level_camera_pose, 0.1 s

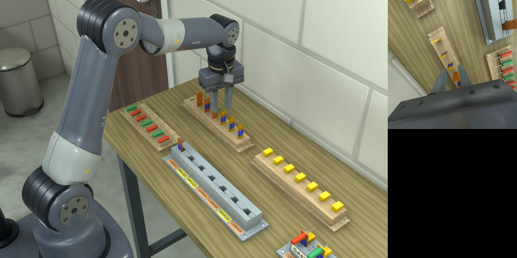R 42 734 1014, -1 100 0, -90 0 -44, 30. Base. Camera 827, -3 62 78, 100 4 0
R511683503499600500410500456030 B500500500

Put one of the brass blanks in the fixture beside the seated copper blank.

R512685505499600500417499445030
